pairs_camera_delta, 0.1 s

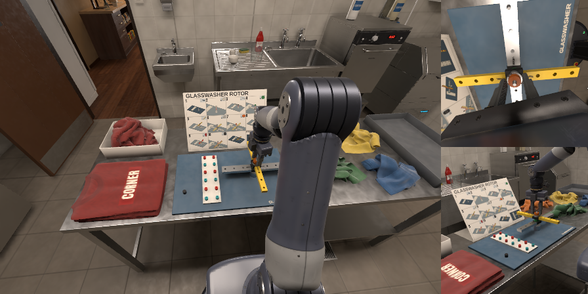R 156 53 776, 0 70 71, 30 68 -67, 35. Base. Head -6 45. Camera 706, 0 -71 -71

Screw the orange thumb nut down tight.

position x=+1 y=+1 z=+0 rotation rx=+0.0 ry=-19.8 rz=-19.8 | base forward=+0 left=+0 turn_left=+0.0
